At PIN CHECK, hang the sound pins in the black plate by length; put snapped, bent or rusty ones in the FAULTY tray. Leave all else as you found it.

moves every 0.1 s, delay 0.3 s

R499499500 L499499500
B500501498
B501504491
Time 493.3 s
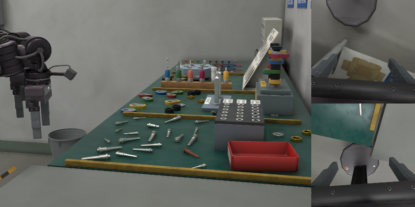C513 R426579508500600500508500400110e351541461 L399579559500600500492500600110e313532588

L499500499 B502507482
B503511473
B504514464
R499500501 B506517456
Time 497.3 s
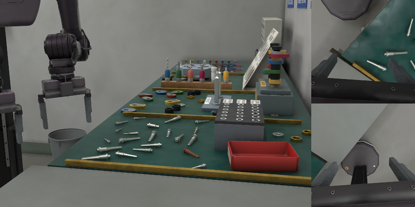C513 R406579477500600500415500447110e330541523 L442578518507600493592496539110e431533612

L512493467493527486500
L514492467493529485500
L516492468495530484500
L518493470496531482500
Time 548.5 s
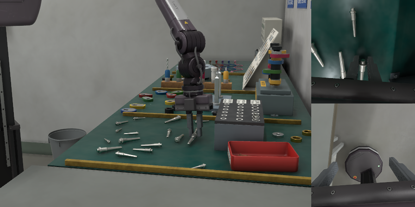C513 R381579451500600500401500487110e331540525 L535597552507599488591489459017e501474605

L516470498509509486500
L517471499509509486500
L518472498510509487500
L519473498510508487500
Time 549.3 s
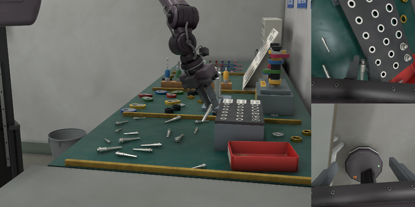C513 R381579451500600500401500487110e331540524 L550571551548587507565470430017e500470608

L523476497513507487500
L524477497513506488500
L524479497513506488500
L525480497513506488500
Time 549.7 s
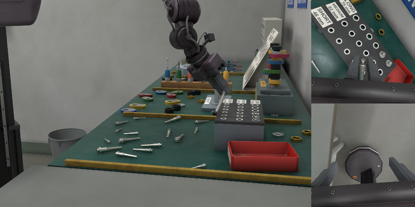C513 R381579451500600500401500487110e331540525 L559562550564576514552472419017e501470605

L527484498513505488500e504501482
L528490497514504488500e507502476
L525503497514504488500
L519515498514504489500
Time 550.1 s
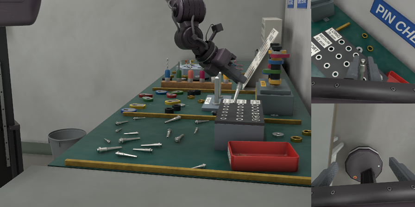C513 R381579451500600500401500487110e331540525 L572552548579557522538482409017e504471598

L510517499512503491500
L501513500509502493500
L497506501505502496500
L497501501
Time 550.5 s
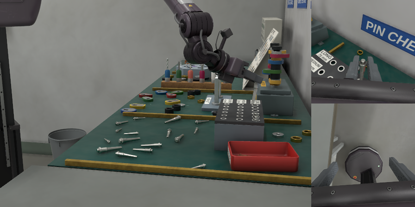C513 R381579451500600500401500487110e331541524 L582554547588539527531495405017e505474589

hold
hold
hold
hold
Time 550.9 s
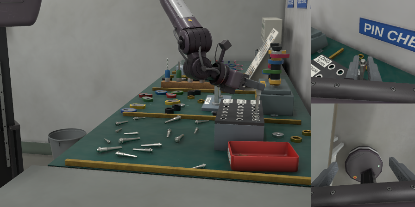C513 R381579451500600500401500487110e331541525 L583557547591531528529501404017e505477584

L499499500
hold
L498499500
hold
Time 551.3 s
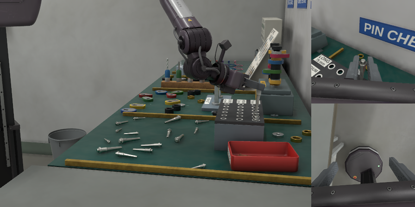C513 R381579451500600500401500487110e331541525 L583558547591531528529501404017e505477584

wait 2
L498502501
L497505501
L497509500
L497512500
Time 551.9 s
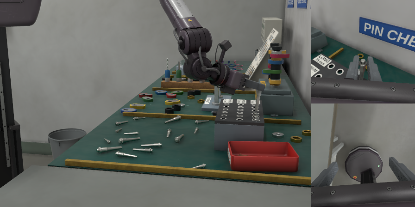C513 R381579451500600500401500487110e331541525 L583558546591531528529501404017e505478583

L497513500
L497513500
L496512500
L496512500
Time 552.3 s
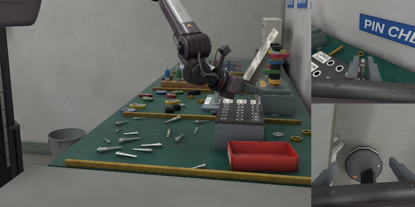C513 R381579451500600500401500487110e331541525 L582562546591531528529501404017e505480581

L496513499
L497513500
L497509500
L497505500500500500510
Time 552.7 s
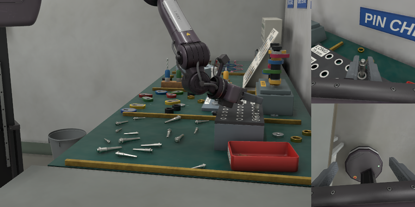C513 R381579451500600500401500487110e331541525 L582568546591531528529501404017e504483578

L499501500500500500508
hold
L498498501
hold
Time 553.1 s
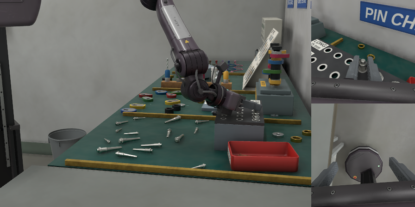C513 R381579451500600500401500487110e331541525 L581574546591531528529501404017e503486575

hold
hold
hold
hold
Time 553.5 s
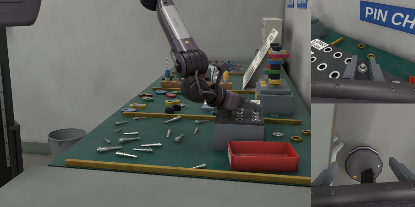C513 R381579451500600500401500487110e331541525 L581573546591531528529501404025e503486576

hold
hold
hold
L497493500496498503500
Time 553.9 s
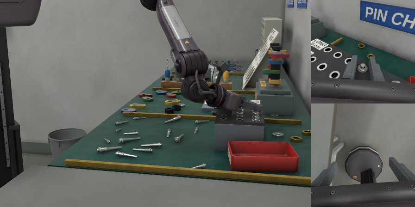C513 R381579451500600500401500487110e331541525 L581573546591531528529501404025e503486576

L495488500492497506500
L487484501489496508500
L477484500487494510509
L470488499486493511500
L466495498486493511500
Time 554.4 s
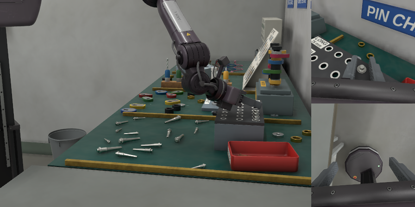C513 R381579450500600500401500487110e331541525 L580570546588539528532496405025e504484579

L464501498487492511500e500496508
L464504498488491512500
L464507498488490512500
L464509499488490512500
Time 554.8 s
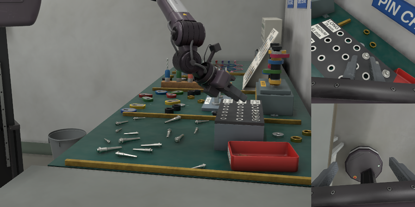C513 R381579451500600500401500487110e331541525 L565567545575561525545481412034e504479591

L465510499489490512500
L465511499490489512500
L466512499490489512500
L467513498491489512500
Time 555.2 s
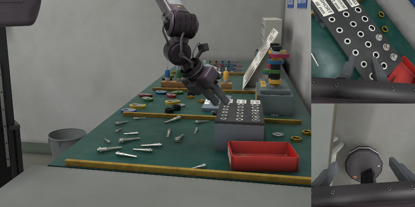C513 R381579451500600500401500487110e331541524 L550571544559578522561476424034e504478594

L468514498491488512500
L467516499492488513500
L468518499493488513500
L471519499493488513500
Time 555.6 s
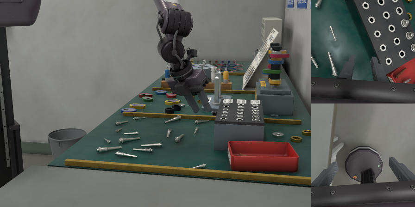C513 R381579451500600500401500487110e331541524 L535577544540590519577479440034e503479595

L474521499493488513500
L477521500494488512500
L484518500496489511500
L492513500497492508500
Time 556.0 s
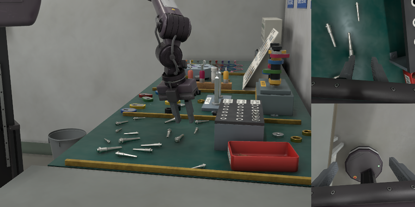C513 R381579451500600500401500487110e331541524 L524585543521597515589488455034e503480596

L497506500498496504500
hold
hold
L498499501500500500500
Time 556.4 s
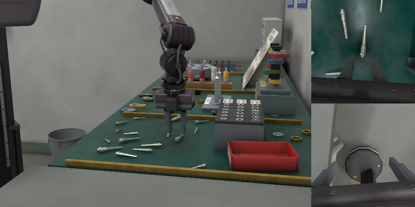C513 R381579451500600500401500487110e331541524 L519592543505599512595499469034e502483596

L498500501
L499505501
L499511501500501500500
L499513501
L498512501500501500500e501504491
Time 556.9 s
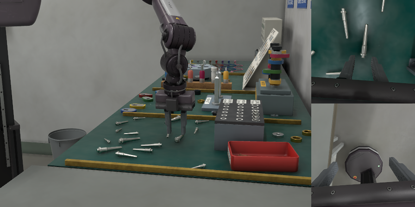C513 R381579451500600500401500487110e331541524 L519593543504599511595500469034e502483595

L499509501
L499505500
L499502500
hold
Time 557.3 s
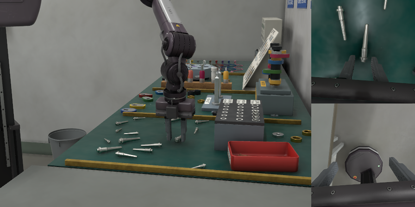C513 R381579451500600500401500487110e331541524 L519599543504599511595500468034e502485593

L499499501
L499499501500500500466
hold
hold
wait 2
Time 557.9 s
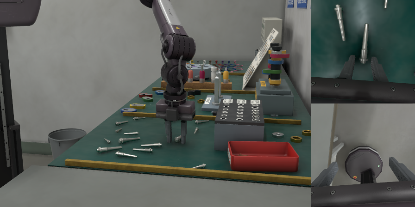C513 R381579451500600500401500487110e331541524 L519600544504599511595500468034e502485593

hold
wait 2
L499493500498497497500
L500487500496493493500
L502480501494490491500
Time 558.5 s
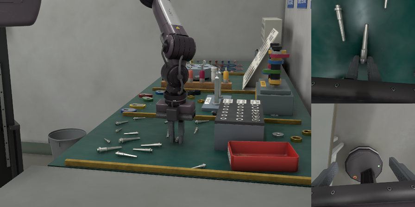C513 R381579451500600500401500487110e331541524 L519600544504599511595500468017e502485593

L505475502493489490500
L509473502492489490500
L512474502491488490500
L514476502491488491500
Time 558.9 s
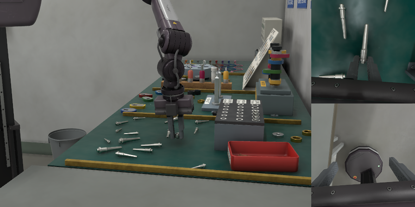C513 R381579451500600500401500487110e331541525 L520593544513599505597488479017e502480601

L516477502490489491500
L518477503490489491500
L519478504490489491500
L520480504489489491500
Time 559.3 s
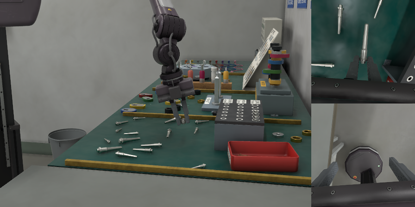C513 R381579451500600500401500487110e331541524 L526583544527596496596473500017e499472611

L520481503488489492500
L521482503488489492500
L522483504488490492500
L522483504487490493500
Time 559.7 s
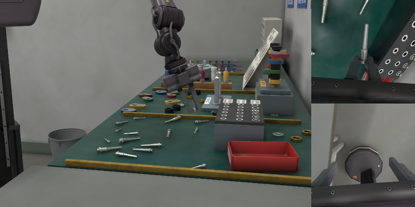C513 R381579451500600500401500487110e331541524 L534575546540591487591463518017e496468616

L522483504487490493500
L523485504487491493500
L524486504486491493500
L524486504486491493500
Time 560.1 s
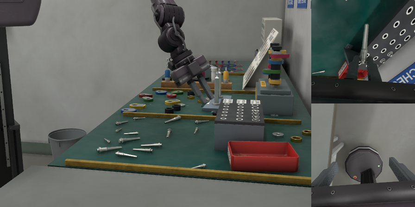C513 R381579451500600500401500487110e331541524 L545567547552582478582459540017e493463621

L523486504486492493500
L524487505485492494500
L525488505485492494500
L525489505485493494500
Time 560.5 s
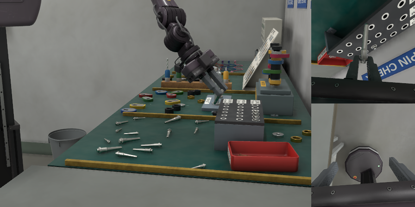C513 R381579451500600500401500487110e331541524 L556561548564571471570462560017e491460624

L525490504484494494500
L526492504484494495500
L526494504484494495500
L526498505484495495500
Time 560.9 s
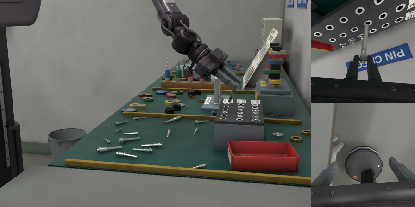C513 R381579451500600500401500487110e331541524 L567556550573558464559472575017e492461623

L523502504484496495500
L515506503486496496500
L507508502489497497500
L502504501494498498500
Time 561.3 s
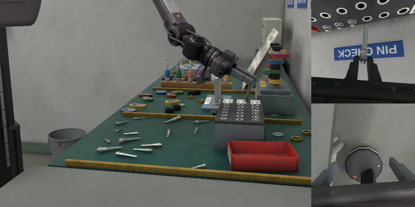C513 R381579451500600500401500487110e331541524 L580555552580542458551488585017e494466620

L499500501
hold
hold
L498502501
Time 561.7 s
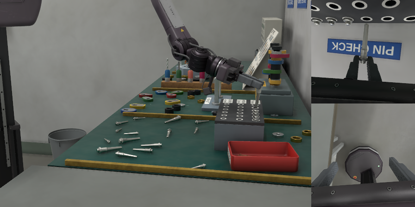C513 R381579451500600500401500487110e331541524 L585558553584531455547500588017e497473615

L497506500
L497511500
L497514501
L497515502
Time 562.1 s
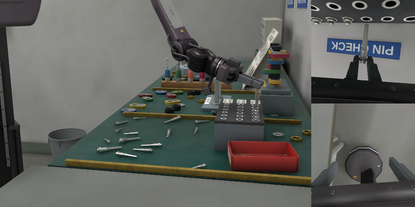C513 R381579451500600500401500487110e331541524 L585558553584531456547500588017e497473614

L496515501
L496516501
L496515501e503513488
L496515502
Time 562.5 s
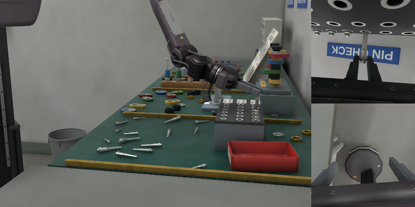C513 R381579451500600500401500487110e331541524 L584566553584531456547500588017e498479611

L498512501
L497509502
L497505501500500500510
L498503501500500500508
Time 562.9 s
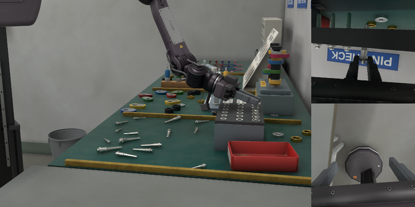C513 R381579451500600500401500487110e331540524 L583572553584531455547500588017e499482607

L498503501
hold
hold
hold
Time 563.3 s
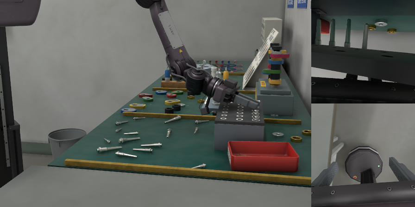C513 R381579451500600500401500487110e331540524 L583574554584530455547500588017e498485606

hold
hold
hold
hold
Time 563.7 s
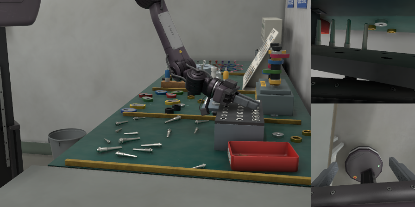C513 R381579451500600500401500487110e331541524 L583575554584531455547500588025e498486606

hold
hold
hold
L497494500505502500500
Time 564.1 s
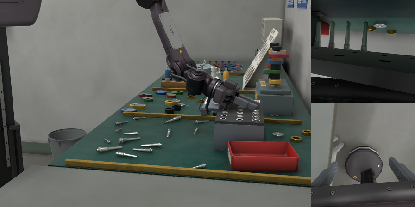C513 R381579451500600500401500487110e331540524 L583575554584531456547500588025e498485606

L493489499510503500500
L485486497514504501500
L475486494516505501509
L468488492517507501500
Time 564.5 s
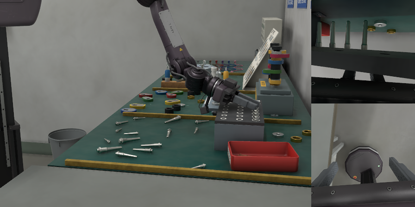C513 R381579451500600500401500487110e331540524 L582574554583533456548496587025e499484607

L465492491517507502500
L465495491517507502500
L465497491517508501500
L464499491517509501500
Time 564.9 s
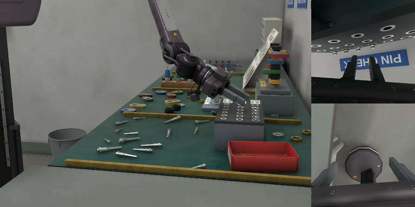C513 R381579451500600500401500487110e331540524 L571569551579545459556476579029e497473614

L464500491516509502500
L464500491516509503500
L464501491515509503500
L464502491515510502500
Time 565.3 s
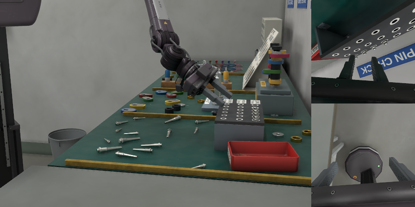C513 R381579451500600500401500487110e331540524 L556568547573557463565458563034e495467619

L464503491515511502500
L464504491515511503500
L464504491514511504500
L464504491514511504500
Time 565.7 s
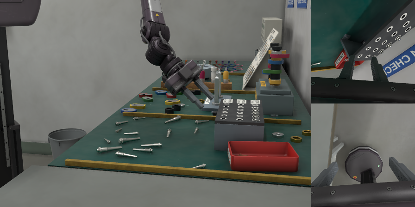C513 R381579451500600500401500487110e331540524 L538569542564570468576447538034e494464621

L464504491514512503500
L464505491513512504500
L464505491513512504500
L464506491513513504500
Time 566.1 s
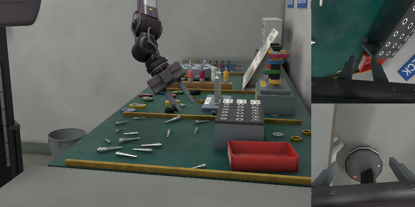C513 R381579451500600500401500487110e331540524 L525571539556578473583446515034e495466619

L464506491512514505500
L464507492512513505500
L465507492511513505500e509515472
L465507492511514505500
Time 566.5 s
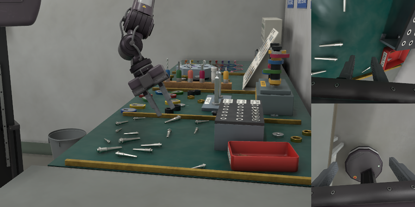C513 R381579451500600500401500487110e331540524 L507574534545587479586452484034e498472612

L465507491511515506500
L464509492511514506500
L465509492510514506500
L465510492509515506500
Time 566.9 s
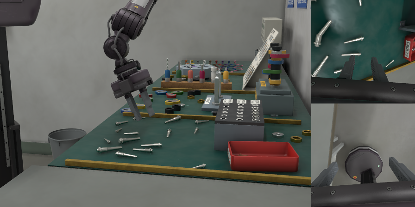C513 R381579451500600500401500487110e331540524 L492578530534593486583463458034e502479600

L465510492508515507500
L465511492508515507500
L466513492508515507500
L468515493508515507500
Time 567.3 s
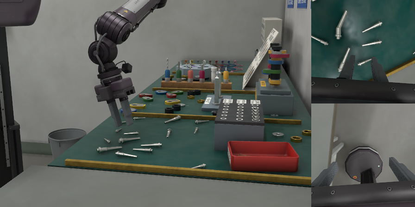C513 R381579451500600500401500487110e331540524 L477582526523597493574478436034e503487587

L472516494507515508500
L481514496505513507500
R499499501 L490511499503510505500
L496506500501505503500
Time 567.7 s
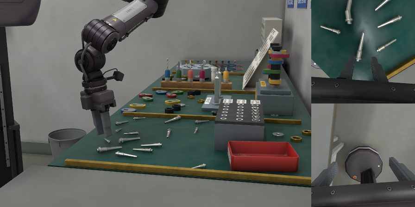C513 R381579450500600500401500487110e331540524 L463589523511599501558495419034e501494575

hold
L500499501500500500500
hold
L499500500
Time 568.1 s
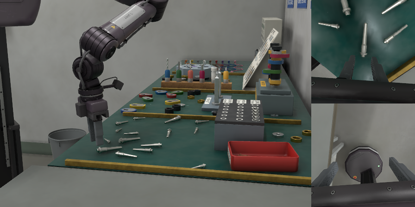C513 R381579451500600500401500487110e331540524 L461592523506600503551500414034e500495573

L499505500500499500500
L500511501500498500500
L500514501
L499513501e498503495
L499509501
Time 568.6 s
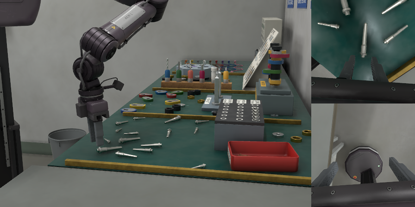C513 R381579451500600500401500487110e331540524 L461593522506600504551500414034e500495573

L500505500
hold
hold
L499500500500500500466
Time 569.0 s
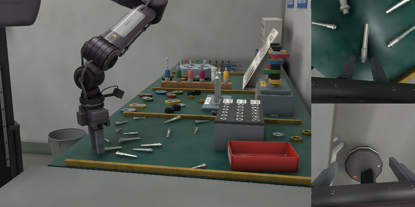C513 R381579451500600500401500487110e331541524 L461599523506600504552500415034e499497573

hold
hold
L499499501
hold
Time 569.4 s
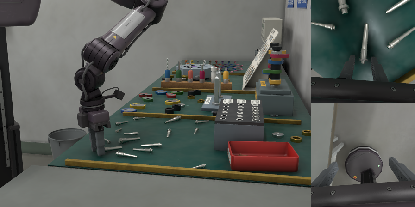C513 R381579451500600500401500487110e331541524 L461600523506600504552500415034e499497572

hold
hold
hold
hold
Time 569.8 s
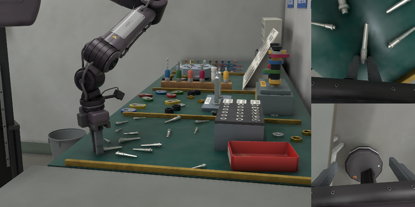C513 R381579451500600500401500487110e331541524 L461600523506600504552500415017e499497572

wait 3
L501495501498496497500
L504489502496491495500
L510483504495488493500
L517478506494486492500
L524477508493485492500
L529478510493485492500
